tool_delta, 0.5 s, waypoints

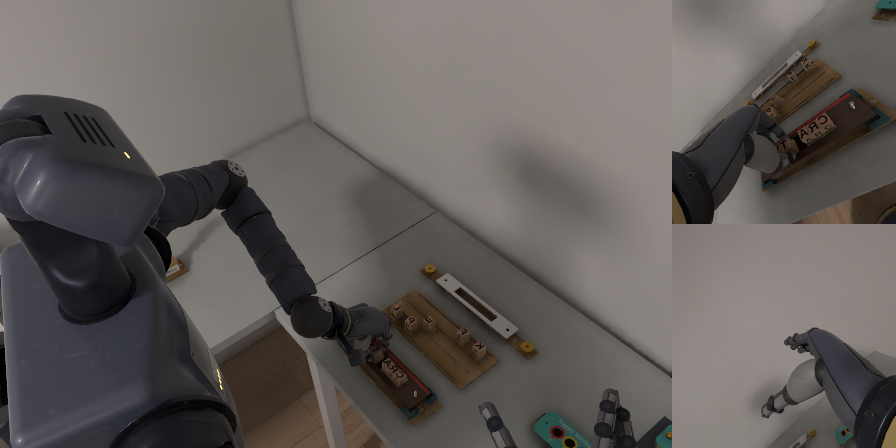R 146 573 332, 9 -3 100, 98 -20 -9, 96, tips 15 -12 123, 21 106 124, 4 106 125, -13 107 122, -28 104 102. L -39 1015 736, 3 100 5, -82 5 -57, 6, tips 16 -31 124, 15 -61 126, 6 -44 67, -10 -42 60, -22 -40 54. Camera 1878, -8 67 74, 99 12 0

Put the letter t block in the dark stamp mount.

R500500500 L500500500500500500509t500505500i499491500m500500502r500501502l500500501
